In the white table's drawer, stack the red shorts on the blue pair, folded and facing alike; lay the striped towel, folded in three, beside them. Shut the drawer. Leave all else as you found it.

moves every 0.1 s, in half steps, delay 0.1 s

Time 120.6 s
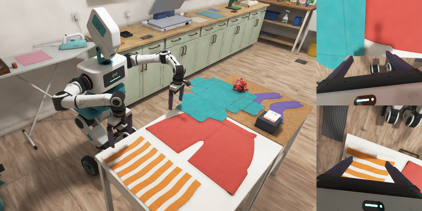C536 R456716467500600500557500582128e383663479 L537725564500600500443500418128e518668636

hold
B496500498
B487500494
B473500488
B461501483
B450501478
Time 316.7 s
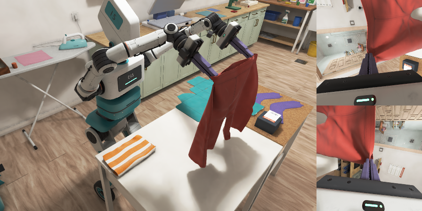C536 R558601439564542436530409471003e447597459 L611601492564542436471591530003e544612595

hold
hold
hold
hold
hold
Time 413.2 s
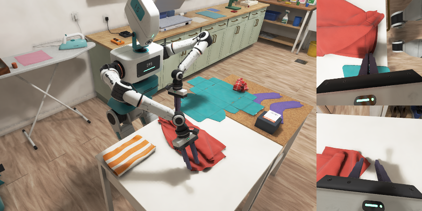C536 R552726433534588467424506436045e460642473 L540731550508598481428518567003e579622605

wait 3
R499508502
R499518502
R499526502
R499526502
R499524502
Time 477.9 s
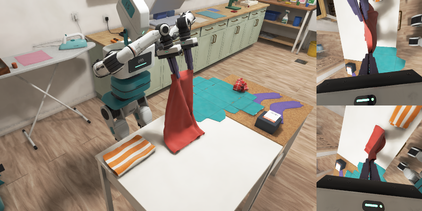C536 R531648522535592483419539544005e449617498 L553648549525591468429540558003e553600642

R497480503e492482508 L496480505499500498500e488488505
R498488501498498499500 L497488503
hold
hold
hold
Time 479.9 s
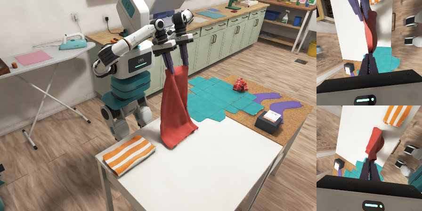C536 R522645530533593483420537547005e443609501 L545645556523592469430537561003e551598647

R476506520503504503500e489492503 L478508519503502505500
R476510520503504505500e486488504 L478510519505504505500
R476516520505502505500e482484505 L478516519505504505500
R474524520505502505500e485492502 L478526519505502505500
R476530520505502505500 L479532517505502505500
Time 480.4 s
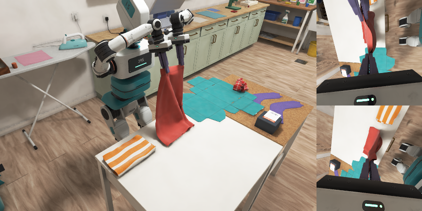C536 R516648536529595485420532551005e438605502 L539648561518594472430532564003e551598650

R479536517505502505500 L481536515507502506500
R482538514505502505500 L484538514507502506500
R482538512505502505500 L485540510505502505500
R487536511505502505500 L488538507505502505500
R490534507505502505500 L492536506505502505500e507504498
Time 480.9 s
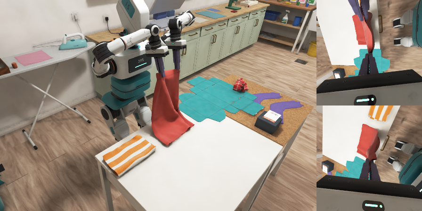C536 R510658540524596489420526553005e437607500 L534658565513596476430526567003e554601650

R492534506505502505500 L495534505505502505500
R493532504505502505500 L495532505505502504500
R495532505505502505500 L495532503503502503500
R495530503 L496532501503502503500
R496528501503502503500 L498530501503500503500
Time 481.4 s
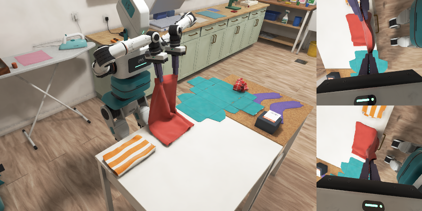C536 R508667542519598493420520556005e438610498 L532667566509598480430521569003e556603649

R496526501503502503500 L498526501503500505500
R498516499 L498514501
L499504502
hold
hold
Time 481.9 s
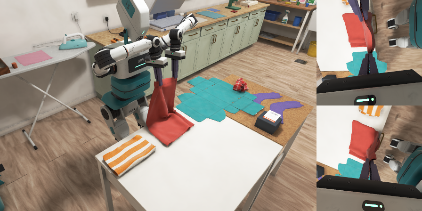C536 R507672542518598494420518557005e439612497 L532672567506598481430518569003e558605648

hold
hold
hold
hold
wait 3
R508508492501500502500 L508508492502500501500
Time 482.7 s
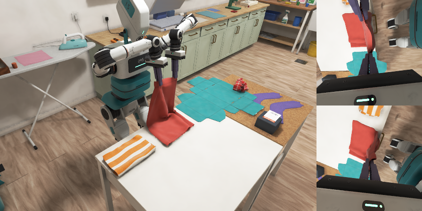C536 R507672542518598494420518557005e439612497 L532672567506598481430518569003e558605648

R515514483503500503500 L517514484504502501500e503502482
R518518480505500504500 L520518479503502503500e503504480
R519518478503500503500 L519518478503500503500
R520518479501500502500 L519520478503500503500
R520520479503500503500 L521520477
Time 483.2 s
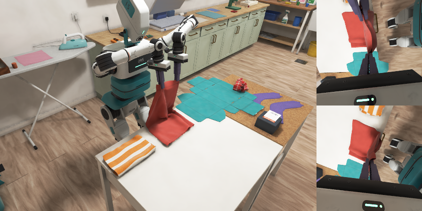C536 R511676538515599497419514557005e441615495 L535676562504599484430515570003e559606643

R521522477503500503500 L523522477501500502500
R522522475503500503500 L523522475503500503500
R523522475503500503500 L523522475503500503500
R523524475501500502500 L523524475
R524526473501500502500 L524526473501500502500e503510476
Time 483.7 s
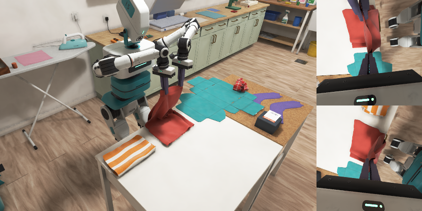C536 R517682532512599500419510557005e444620493 L541682556502599487430511571003e562610637

R524526473 L524526473
R525526472 L525526472
R525528472500500500500 L525528472500500500500
R525528472 L525530472502500501500
R525528472502500501500 L525530472502500501500
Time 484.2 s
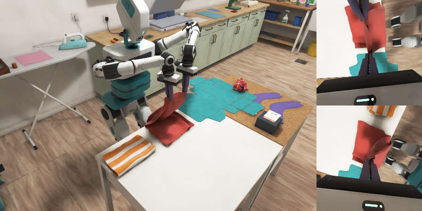C536 R523689524511599501419508557005e447626492 L548689548500599488430509571003e563614630

R525530472 L526530472
R526532472501500502500 L526530472
R526532472 L525530472501500502500e502518471
R525530472 L525532472e500516471
R525530472 L525532472
